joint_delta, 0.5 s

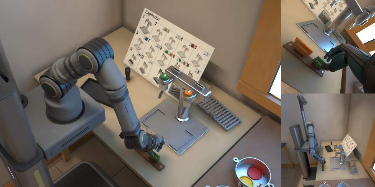R joints 73 35 -8 121 73 43 -142, 222 -322 77, 0 0 -100, 100 -2 0, 16, tips 13 25 105, 20 54 106, 5 53 105. Torso joints 578. Base. Camera -340 -810 1198, 48 48 -73, 72 -70 1

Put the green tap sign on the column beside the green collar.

R512549513481530490455499t500500500i500500500m500499499 B500500500
